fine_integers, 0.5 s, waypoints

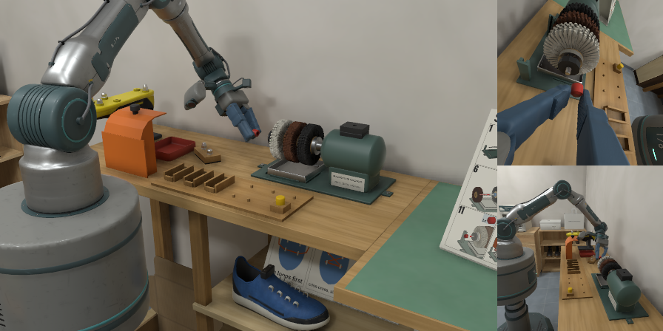R 602 -6 92, -14 -73 -66, -97 -3 24, 17. Base. Camera -480 -954 569, 70 62 -37, 65 -76 -3
60172,-624,9239,17756,-15486,5303,1728,0,0,0

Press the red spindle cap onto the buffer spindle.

62108,-843,8157,17267,-14984,5916,0,15,2,5
